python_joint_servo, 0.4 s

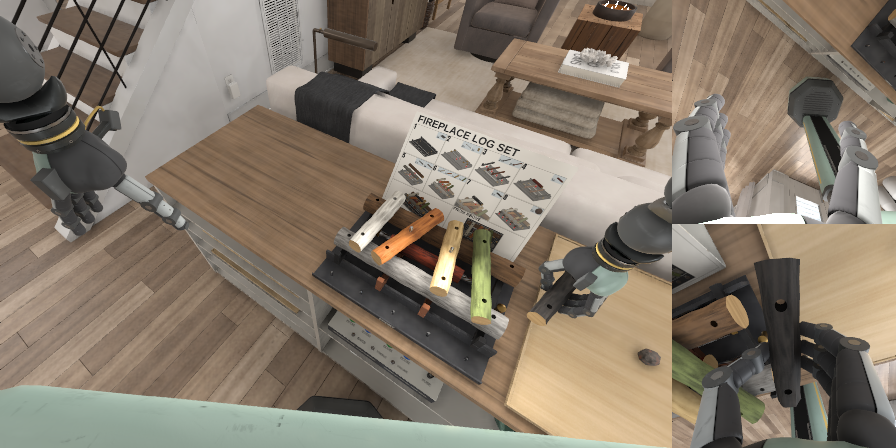R joints 101 77 -116 110 -76 -3 -101, 421 -446 150, 0 0 -100, -73 -68 0, 28, tips 0 -23 144, 23 23 147, 0 23 147, -23 23 146. L joints 160 62 -140 131 -85 31 -123, 376 342 383, 0 0 -100, 0 -100 0, 126, tips 0 76 145, 23 -74 147, 0 -74 147, -23 -74 147. Torso joints 746. Base. Camera 128 5 730, 60 5 -80, 8 -100 0
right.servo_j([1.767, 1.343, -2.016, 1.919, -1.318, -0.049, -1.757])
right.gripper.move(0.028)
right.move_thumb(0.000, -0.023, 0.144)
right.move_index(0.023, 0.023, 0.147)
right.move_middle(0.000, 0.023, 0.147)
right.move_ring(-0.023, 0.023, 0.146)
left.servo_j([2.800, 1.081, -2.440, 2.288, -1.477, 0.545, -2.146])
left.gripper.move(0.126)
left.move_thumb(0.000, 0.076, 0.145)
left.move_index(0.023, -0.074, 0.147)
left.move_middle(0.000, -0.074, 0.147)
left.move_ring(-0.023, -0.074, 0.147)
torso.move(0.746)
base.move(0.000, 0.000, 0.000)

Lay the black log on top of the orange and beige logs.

right.servo_j([1.891, 1.118, -2.048, 1.951, -1.359, 0.070, -1.126])
right.gripper.move(0.014)
right.move_thumb(0.000, 0.006, 0.130)
right.move_index(0.023, 0.006, 0.141)
right.move_middle(0.000, 0.005, 0.141)
right.move_ring(-0.023, 0.005, 0.140)
left.servo_j([2.793, 1.086, -2.444, 2.293, -1.471, 0.533, -2.142])
torso.move(0.751)
